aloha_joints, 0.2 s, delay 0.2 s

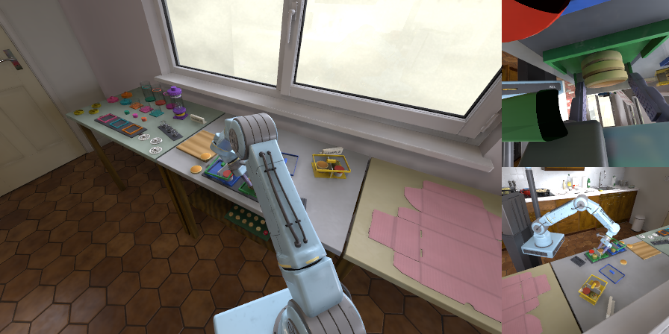R joints -4 53 3 80 -54 99 -53, 575 -18 851, -48 -42 -77, 65 -76 1, 58. Torso joints 468. Base. Head -18 42. Camera 20 159 1462, 71 -23 -67, -31 -95 0
[-0.075, 0.929, 0.050, 1.395, -0.942, 1.726, -0.921, 0.80, 0.468, 0.000, 0.000, 0.000, -0.314, 0.732]

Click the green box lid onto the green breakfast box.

[-0.080, 0.907, 0.047, 1.395, -0.949, 1.761, -0.950, 0.84, 0.468, 0.000, 0.000, 0.000, -0.314, 0.732]
